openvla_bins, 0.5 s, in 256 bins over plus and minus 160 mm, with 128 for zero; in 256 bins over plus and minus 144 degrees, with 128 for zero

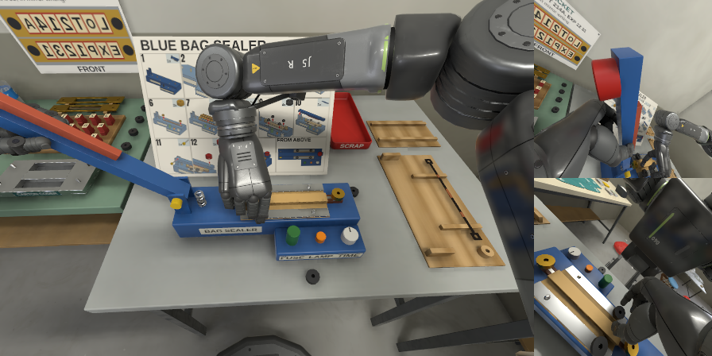R -20 52 420, -2 64 77, 24 75 -62, 18, tips 15 24 125, 15 71 125, 6 43 72, -10 41 63, -22 40 56. L -294 -63 309, 98 9 17, 4 77 -64, 16, tips 15 -25 124, 15 -66 126, 6 -45 62, -10 -43 55, -22 -41 51. Base. Head -4 40. Camera 445, 1 -64 -77

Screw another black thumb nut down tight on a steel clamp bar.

128 128 128 129 91 84 48 128 128 128 128 128 128 128 128 129 128 128 130 128 127 129 128 128 128 128 128 128 3 128 128 128 128 128 128 128 128 128 128 128 128 128 128 128 128 128 128 128 128
